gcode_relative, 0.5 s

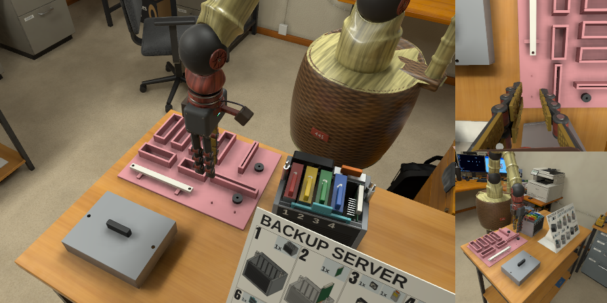R 620 -84 167, 0 1 -100, -96 -28 0, 28. Camera 991 269 737, -54 -43 -72, -64 77 2

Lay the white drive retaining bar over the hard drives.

G91 G1 X24.5 Y-102.8 Z-41.8 A0.3 B0.0 C-1.9 S28.0
